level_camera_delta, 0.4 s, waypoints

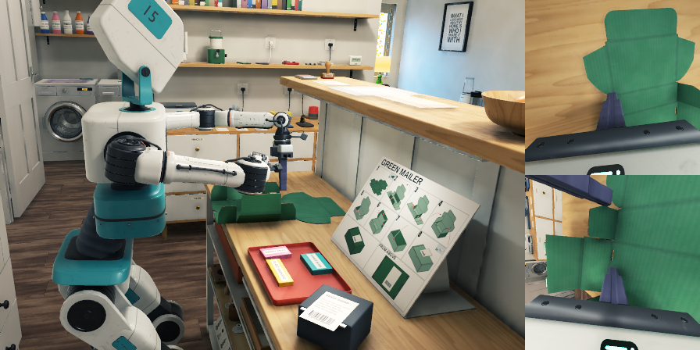R -39 583 1596, -14 73 67, 16 68 -71, 0. L 97 556 1654, 5 98 -20, 21 -21 -96, 0. Base. Camera 1400, 1 29 96, 100 -3 0

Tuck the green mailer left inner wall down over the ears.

R500509499498500500500 L483484497500501500501
